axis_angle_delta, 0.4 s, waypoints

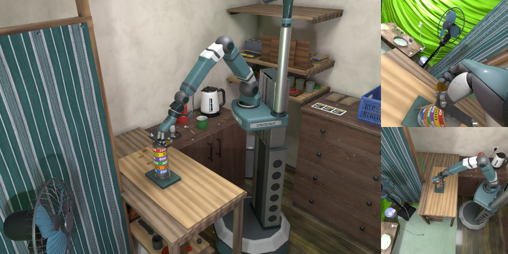R 579 277 298, 0 0 -100, 90 45 1, 21, tips 15 28 124, 24 64 125, 6 63 125. Base. Camera 659 1692 1116, -13 -88 -46, -98 17 -5

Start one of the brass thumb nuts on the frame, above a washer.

position: 0.5 -3.9 0.5; rotation: -0.03 0.05 -1.00 3.4; gripper: 0.6; thumb: 0.2 1.8 -0.5; index: -0.2 -0.9 -0.3; middle: 0.0 -0.7 -0.3
base: 0.0 0.0 0.0
